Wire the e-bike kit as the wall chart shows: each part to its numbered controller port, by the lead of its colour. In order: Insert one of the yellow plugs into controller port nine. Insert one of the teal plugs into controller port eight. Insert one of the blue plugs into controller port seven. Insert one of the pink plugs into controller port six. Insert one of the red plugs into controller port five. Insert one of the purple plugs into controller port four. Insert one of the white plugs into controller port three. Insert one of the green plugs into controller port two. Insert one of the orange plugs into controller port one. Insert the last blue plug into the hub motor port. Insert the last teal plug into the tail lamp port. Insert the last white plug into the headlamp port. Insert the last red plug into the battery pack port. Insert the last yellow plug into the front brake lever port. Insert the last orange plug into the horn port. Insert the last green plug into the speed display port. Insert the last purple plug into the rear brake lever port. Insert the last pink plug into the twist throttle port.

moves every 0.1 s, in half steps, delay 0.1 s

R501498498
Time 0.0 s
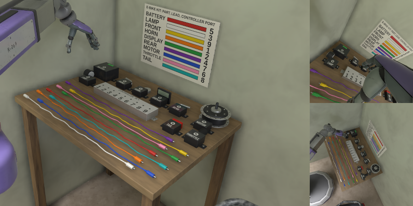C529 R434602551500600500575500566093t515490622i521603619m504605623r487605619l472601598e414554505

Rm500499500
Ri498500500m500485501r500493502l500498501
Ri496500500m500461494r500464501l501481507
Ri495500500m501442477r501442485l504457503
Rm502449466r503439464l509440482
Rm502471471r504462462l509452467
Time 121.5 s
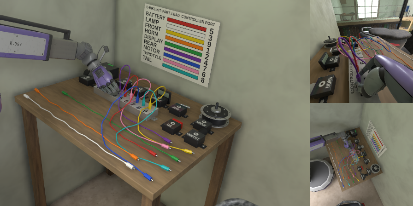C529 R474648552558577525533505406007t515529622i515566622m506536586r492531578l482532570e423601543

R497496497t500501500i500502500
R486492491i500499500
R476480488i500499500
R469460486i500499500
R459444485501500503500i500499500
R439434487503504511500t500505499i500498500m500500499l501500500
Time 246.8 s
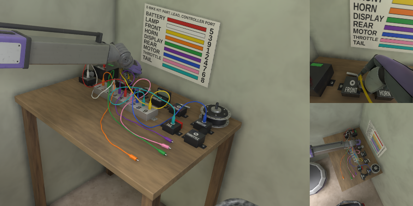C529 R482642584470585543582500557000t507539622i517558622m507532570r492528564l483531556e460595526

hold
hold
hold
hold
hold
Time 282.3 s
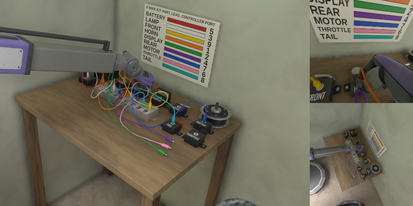C529 R499649571478585547594505534000t516539622i516560622m507533570r492529564l483531556e468600517

Rt500496499i499501500m500503514r499501511l500500508
Rt500491500i498507501r500501508l500500509
Rt499491500i498508501m500503508
Rt500492500m499502505r500501503
Rt500497500i500502500r500501503l500501502
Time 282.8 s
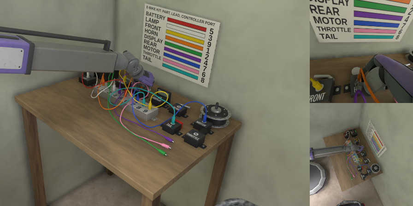C529 R500649571478586547594506534004t515531622i515565623m507536584r492530574l483531565e468600518

Rt500501500r499501503l500501502
Rt500501500i500499500r499501502l500501505
Rt500502500i500501500
R506494487r500500501
R510488474t501509498i501494499m501499499r500499498l500500501
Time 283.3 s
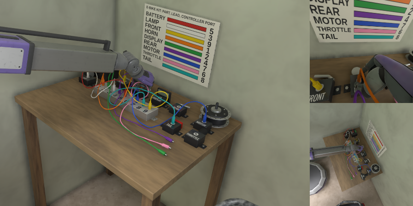C529 R500649571478586547594505534008t515529622i515567623m506537587r491532578l482532570e468600518

R516484463t500501500i500498500m501500500r500500499l500501501
R518480457t500503499i500495499
R520468456t500508497i501490498m500499496r500499496l501500498
R517450459t501514495i502484496m500498496l501499496
R512414464497500497500i502488497m500498496
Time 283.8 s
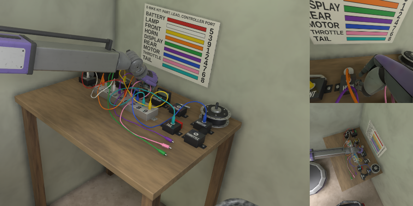C529 R504644562478586547594505534000t516537620i516558621m507536585r491531577l482532568e471596510

R507382465490498493500t499490503i498510502m500501503r500501502l500501502
R506374449476492484500m500501503l500500504
R509386425462488475500m500501503r500501502
R513412401453486470500l500501502
R516434385451486470500
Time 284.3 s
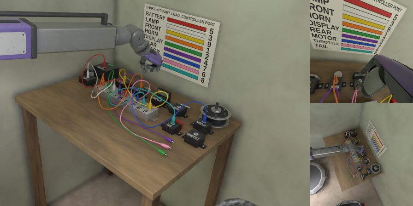C529 R507617548488595529592500538004t515531622i515564622m507536586r491532578l482531570e470571503

R518460371450484467500i500501500l500501501
R518478365450484467500
R516498364450484467500
R516512364450486467500
R518526367450486467500
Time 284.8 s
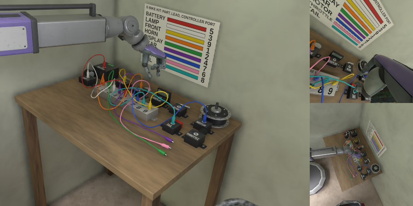C529 R513610514515598488585493552005t515530622i515565623m507536586r491532578l482532570e464561489

R517538369449486469500
R516550371449486469500
R516562373448486466500
R516574379448486466500
R513584389452486468500
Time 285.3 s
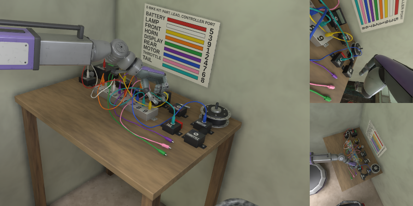C529 R518621480544577453576496564005t515530622i515565623m507536586r491532578l482532570e457575472

R510598404457486471500
R508604423465488478500
R506596449477494486500
R503578472
R499544491
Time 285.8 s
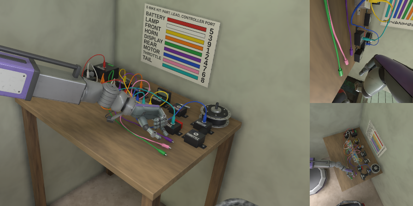C529 R521644461561550439570501571005t515530622i515565623m507536586r491532578l482532570e453603459

R499518497
hold
hold
hold
R501522498
R501544498500498500500
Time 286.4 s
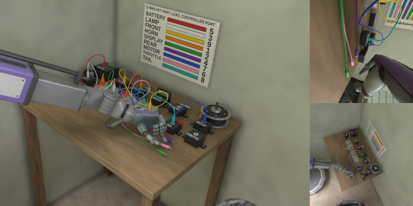C529 R521648460561550439570502571005t515530622i515565623m507536586r491532578l482532570e453609458

R501550498
R501540498
R501526498
R498518499
hold
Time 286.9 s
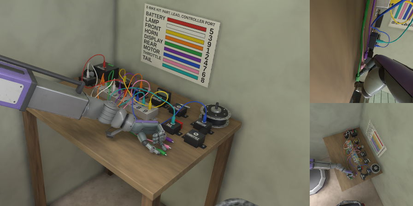C529 R522658460562550439570502572005t515530622i515565623m507536586r491532578l482532570e454617458

hold
Rt501505499i500497500r500499499
Rt502512496i502489498m500499496r500499496l501499497
Rt503519494i503482496m500498496l501499496
Rt503520492i504478493m500498496r500499496l502499496
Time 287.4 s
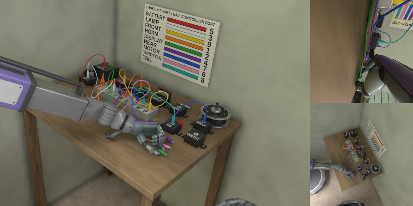C529 R522659460562550439570501572000t515534621i516564622m507536585r491531578l482532569e453618458

Rt503518493i504479493m500498496r500499496l502500496
Rt503519492i504477492m500498496r500499496l501500496
Rt502519492m500499496r500499496l501499496
Rm500499496r500499496l500499496
Rt503517493i504480493m500499496r500499496l500500496
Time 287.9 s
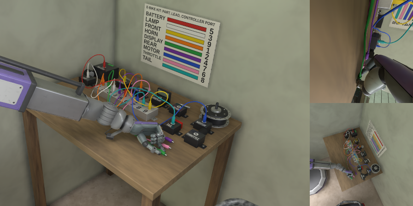C529 R522659460562550439570501572000t515539620i516561622m507533579r491530572l483531562e453618458

Rt503519491i504477492m500499496r500499496
R501498498t503523489i504473490m500499496r500499496l500501498
R500486500t504525488i504470488m500500496r500500496
R499466502501500503500t504527486i504469486r500500496
R498436512508504502500t505526488i504474490m500500497l501500499
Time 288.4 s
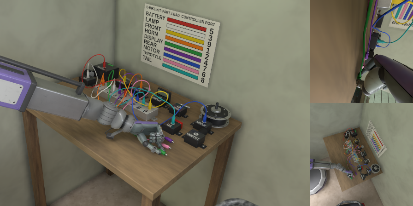C529 R522658460562550439570501572000t515538621i517560622m507532573r492528567l483531557e453617458

R499416523517508506500t503518493i502483494r500500497
R502404540532516510500t503514495i501487496m500500498
R503400556544522514500
R503406570550524514500i502486496l500500501
R502416578552524515500
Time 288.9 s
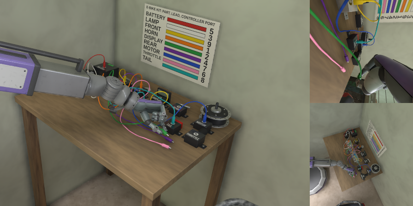C529 R522638468552566445577493564000t515538621i516561622m507532570r492528564l483531556e455597463

R502428587552526515500
R502436593551526517500t503517493i503483495
R503448595551524517500t503520491i503480493
R502456599552524515500t503522489i504476491
R503468602552526515500t504525487i505474490
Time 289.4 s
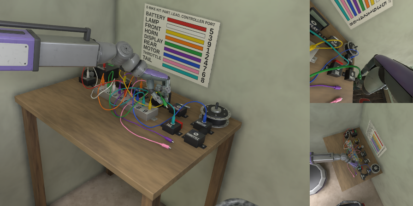C529 R521622492531591472590481539000t515539621i516561622m507532569r492528564l483531556e461576477

R502476606552524515500t504528485i505471488
R502488606554524515500t505529484i504470487
R500500603554524515500
R499516602553524517500
R498530598551524517500
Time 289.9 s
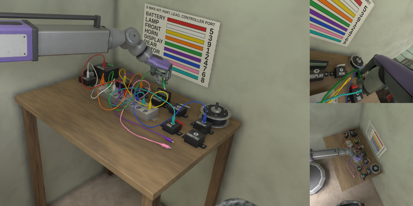C529 R521618520516598511598483509000t515539621i517561622m507532569r492528564l483531556e467571493

R498550590552526515500
R498566577550524514500
R499578554539518510500
R499578535525512506500
R499566516512506502500
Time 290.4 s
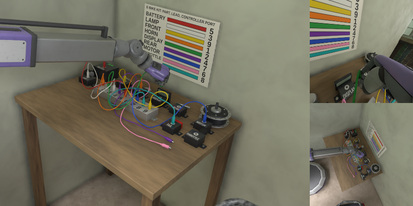C529 R521631543509588547599498484000t515539621i517561622m507532569r492528564l483531556e469585504

R499550504
R499526497502500501500t506526486i504473489
R499510497t505519491i502480493
Rt504513494i501487496r500500498
hold
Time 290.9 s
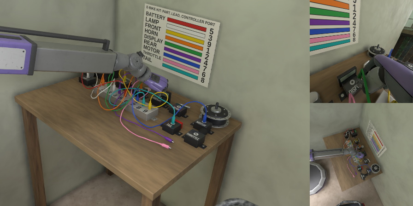C529 R521642546510585552598500481000t516539621i516561622m507532569r492528564l483531556e470595505

Ri502486496
Rt500512496i503485496
R501500504497498501500
R502504520493498502500
R503508528492500504500
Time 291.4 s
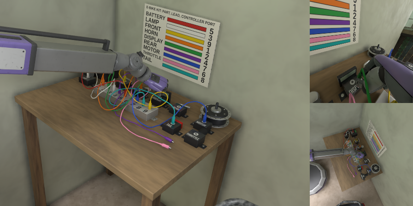C529 R521642546509585551598500482000t516539621i517561622m507532569r492528564l483531556e470595506

R502508526
R501508515
R500508506
R500506500
R499506497
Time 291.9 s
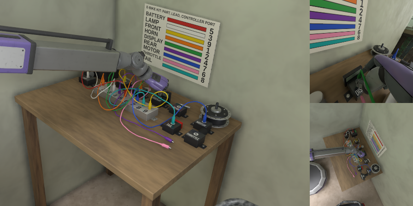C529 R521645551508587548598501482000t515538622i517561622m507532569r492528564l483531556e471597512

R499506497
R501508498
R501508498t502516493i502483494
R499510497t502519491i502480493
Rt502521490i502477492
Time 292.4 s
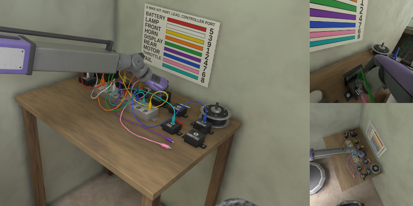C529 R521647551508587549598501482000t516538622i518560622m507532569r492528564l483531556e472598512

Rt503524488i503475490
R500506500t503526487i503471488
Rt503528486i502470487
Ri505470487
Rt504528485
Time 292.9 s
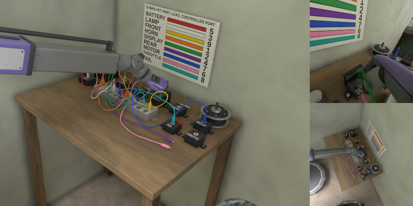C529 R521647551508587549598501482000t515539621i517560622m507532569r492528564l483531556e471599512

R503510499496500505500
R504514499495500509500
R504516499
R502516501498500506500
hold
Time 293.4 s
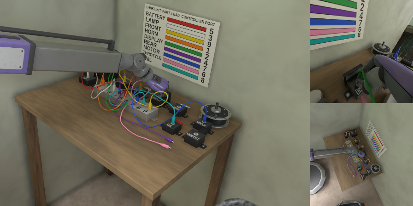C529 R522647551505588547598504482000t516539621i517560622m507532569r492528564l483531556e473598513

R500514500
R499512497
R501514498
R500516500
hold
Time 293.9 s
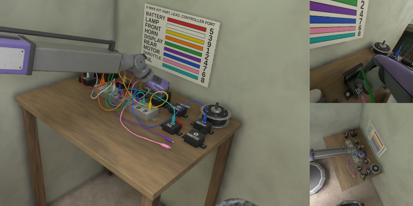C529 R522648551504588547598505482000t516539621i517560622m507532569r492528564l483531556e474598513

R500514500
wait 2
R503500499500500500500t503525488i504473489m500501502r500501500l500500502
Rt501512495i501486496m500501508r500500503l501499505
Rt500496500i499501500m500503513r499502510l500500511
R503502499t500491501i499507501m500504511r499501508l499501509
Rt500490500i499508501m499503509l499501506
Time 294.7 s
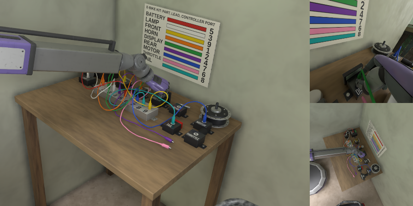C529 R522648552504588547598505482000t515537621i516560622m507533577r492529569l483530561e474598513

Rm499502506r500501503
Rt500497500i500502500r500501503l500501502
R499494489t500502500i500498500r500501503l500501502
R497490476r500501502l500501504
R497484463
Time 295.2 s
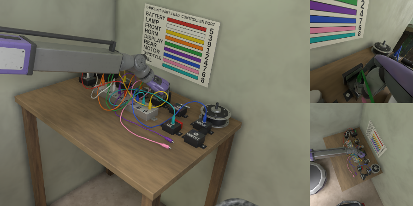C529 R522649551504588547598505482008t515528622i515567623m506537587r491531577l482532567e474598513

R496482455
R496472453
R495458456
R495430463
R497396472
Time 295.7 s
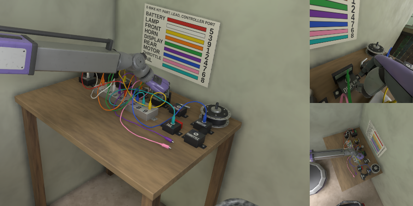C529 R521643541504588547598505482006t515530622i515565623m506537587r491532578l482532570e472593503

R497380478492496498500
R495388475482490492500
R493406468469484484500
R490426465461480477500
R488442460454476473500
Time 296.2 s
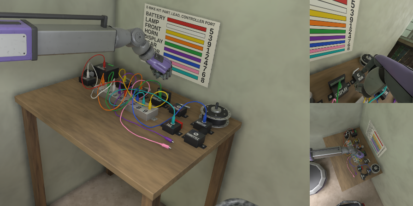C529 R520617534507593537599498488006t515530622i515565623m506537587r491532578l482532570e470570499

R487452454452474472500
R487460448452474472500
R487466443452476472500
R485474441452476472500
R484482438452476472500
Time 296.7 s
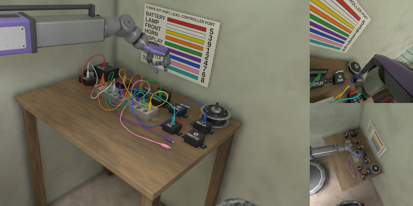C529 R518606521526597501595474515006t515530622i515565623m506537587r491532578l482532570e460563496

R483490436452476472500
R483496434454476475500
R484500432454476475500
R484506432452474472500
R484510432452474472500
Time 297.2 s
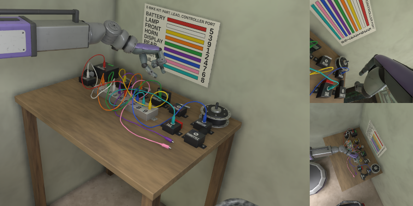C529 R515603504550582472581466548006t515530622i515565623m506537587r491532578l482532570e450567485

R484514432452476472500
R484516432454476473500
R484520432454476473500
R485522430461480479500
R487524429476490488500
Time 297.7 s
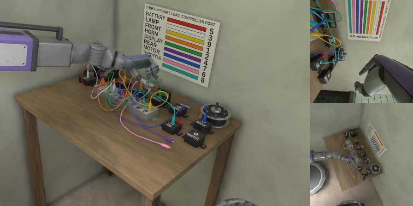C529 R512605487576550458559475576006t515530622i515565623m506537587r491532578l482532570e440579469

R491518443491496495500
R496508467
hold
hold
hold
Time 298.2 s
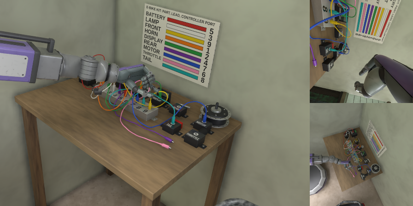C529 R511609476581541457553480582006t515530622i515565623m506537587r491532578l482532570e436584459

hold
B501499500
B509495500
B521489500
B533483500
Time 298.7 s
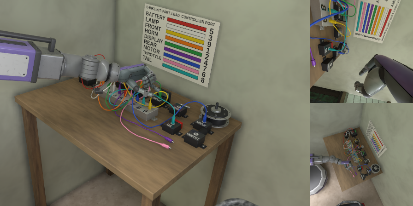C529 R513608476581541457554480582006t515530622i515565623m506537587r491532578l482532570e438584459

B536480500
B531483500
B518491500
hold
hold
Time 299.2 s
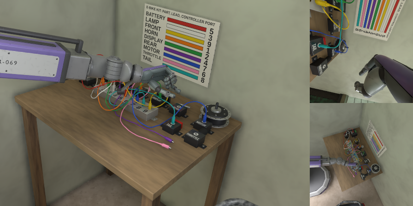C529 R530609480580542457554480582006t515530622i515565623m506537587r491532578l482532570e455584463

R496498499
hold
hold
hold
R499506497
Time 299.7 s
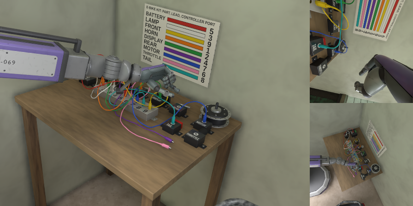C529 R529609480580541457554480582006t515530622i515565623m506537587r491532578l482532570e454584463

R499544497496500505500
R501586498492500512500
R500610500488500517500
R500614500488502519500
R500606500488502519500
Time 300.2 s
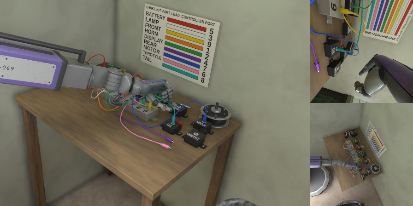C529 R529627480577545454555490583006t515530622i515565623m506537587r491532578l482532570e456593465

R501594498490500518500
R499574497493500515500
R499556497
R498530499499500504500
R500510500
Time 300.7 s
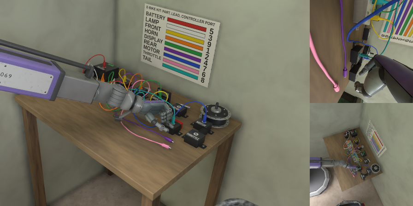C529 R528647480571550451556501583006t515530622i515565623m506537587r491532578l482532570e460607467

hold
hold
R501522498
R501546498
R501552498
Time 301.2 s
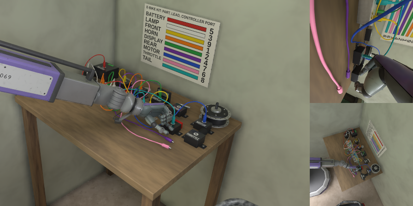C529 R529650480571550451556502583006t515530622i515565623m506537587r491532578l482532570e460609468

R500540500
R498526499
R498516499
R499506497
hold
